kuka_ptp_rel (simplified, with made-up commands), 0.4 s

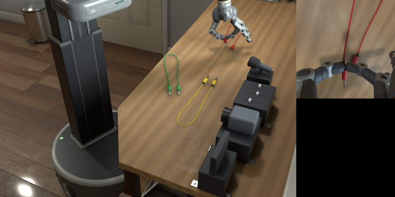R joints -72 59 -11 88 7 31 4, 345 565 49, 9 9 -99, 73 67 13, 0, tips 0 -14 157, 30 109 169, 0 9 159, -30 109 169. Torso joints 878. Base. Camera 1282 -641 856, -63 48 -61, 63 77 -4

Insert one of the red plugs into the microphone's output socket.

PTP_REL {A1 13.80, A2 -7.38, A3 8.34, A4 9.59, A5 -8.34, A6 -1.71, A7 -23.82}
GRIP(0.0)
SET_index({index_x 0.0, index_y 2.5, index_z -1.6})
SET_ring({ring_x 0.0, ring_y 2.5, ring_z -1.6})
